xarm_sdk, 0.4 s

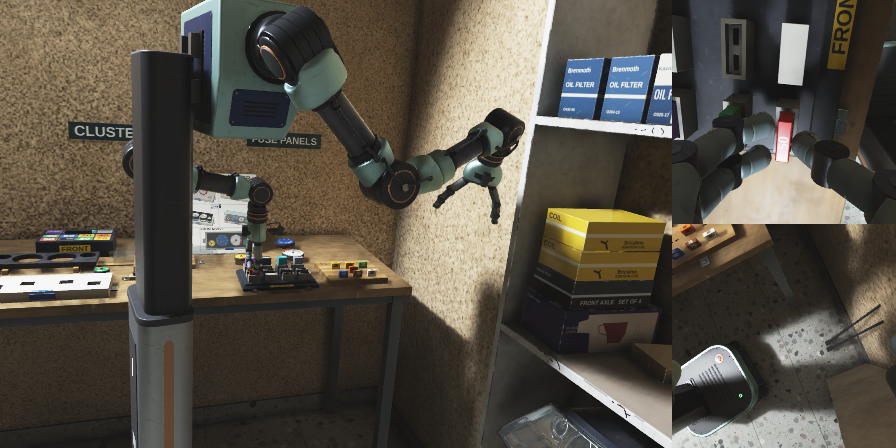R 608 -132 317, 9 42 -90, 85 -50 -15, 126, tips 0 -75 146, 12 74 147, -12 74 147. L 206 290 61, 2 9 -100, -14 -99 -9, 11, tips 0 13 144, 12 -14 147, -12 -15 146. Base. Camera -286 -1057 561, 48 85 -24, 88 -47 7
right.set_servo_cartesian([607.8, -131.6, 317.0, -170.7, -24.1, 55.9])
right.set_gripper_position(850)
right.move_thumb(0.0, -74.9, 145.6)
right.move_index(11.5, 73.6, 146.7)
right.move_middle(-11.5, 73.6, 146.7)
left.set_servo_cartesian([205.7, 289.9, 61.1, -175.0, -0.2, -8.3])
left.set_gripper_position(75)
left.move_thumb(0.0, 13.5, 144.2)
left.move_index(11.5, -14.1, 146.9)
left.move_middle(-11.5, -15.3, 146.5)
base.move(0.0, 0.0, 0.0)

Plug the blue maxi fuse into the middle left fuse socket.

right.set_servo_cartesian([607.4, -131.5, 317.0, -170.7, -24.2, 55.9])
left.set_servo_cartesian([263.1, 278.7, 86.6, -175.9, 0.1, -9.1])
left.set_gripper_position(112)
left.move_thumb(0.0, 16.7, 145.2)
left.move_index(11.5, -16.6, 147.0)
left.move_middle(-11.5, -15.8, 146.5)
